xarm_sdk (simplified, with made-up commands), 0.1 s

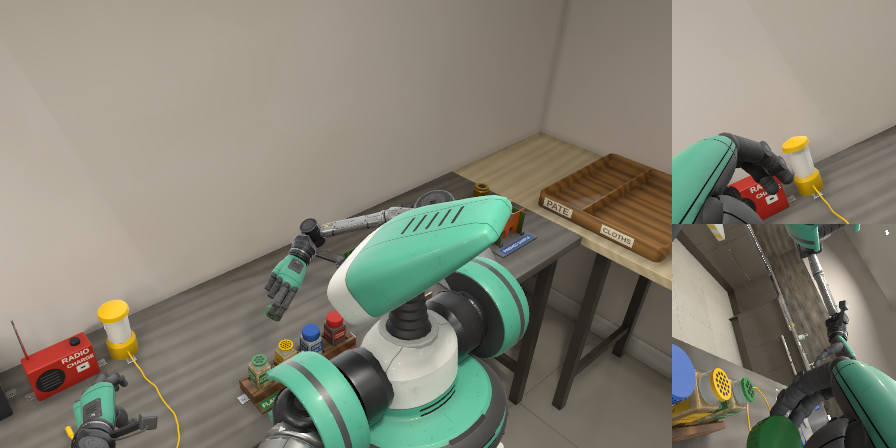R 472 -5 149, 5 63 -78, -70 58 42, 36, tips 15 20 124, 24 71 125, 6 71 125, -10 42 56, -22 41 51. L 373 405 218, 41 -44 -80, -86 10 -50, 60, tips 15 -9 124, 24 -84 126, 6 -84 125, -10 -40 66, -22 -39 60. Base. Camera -465 563 1130, 65 -52 -56, -63 -77 0
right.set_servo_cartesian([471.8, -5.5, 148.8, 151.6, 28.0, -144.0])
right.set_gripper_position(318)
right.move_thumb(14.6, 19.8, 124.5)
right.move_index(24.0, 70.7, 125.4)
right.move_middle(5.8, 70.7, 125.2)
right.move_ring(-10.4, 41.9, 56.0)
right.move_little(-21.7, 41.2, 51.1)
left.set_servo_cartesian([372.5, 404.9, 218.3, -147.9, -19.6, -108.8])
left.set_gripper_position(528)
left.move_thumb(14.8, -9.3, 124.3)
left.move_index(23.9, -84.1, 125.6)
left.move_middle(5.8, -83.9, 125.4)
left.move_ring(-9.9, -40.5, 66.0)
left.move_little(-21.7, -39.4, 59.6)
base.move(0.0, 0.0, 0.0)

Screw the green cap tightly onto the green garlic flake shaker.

right.set_servo_cartesian([471.8, -7.2, 148.8, 151.5, 28.0, -144.1])
right.set_gripper_position(190)
right.move_thumb(16.9, 46.7, 117.4)
right.move_index(22.1, 56.2, 121.6)
right.move_middle(6.2, 58.2, 121.0)
right.move_ring(-10.6, 42.2, 55.7)
right.move_little(-21.3, 41.1, 51.1)
left.set_servo_cartesian([372.5, 403.1, 219.0, -147.9, -19.4, -108.8])
left.move_thumb(15.1, -9.2, 124.3)
left.move_index(23.9, -84.3, 125.6)
left.move_middle(5.7, -84.2, 125.3)
left.move_ring(-10.0, -40.5, 65.2)
left.move_little(-21.5, -39.4, 59.7)
base.move(0.0, 15.5, 0.1)
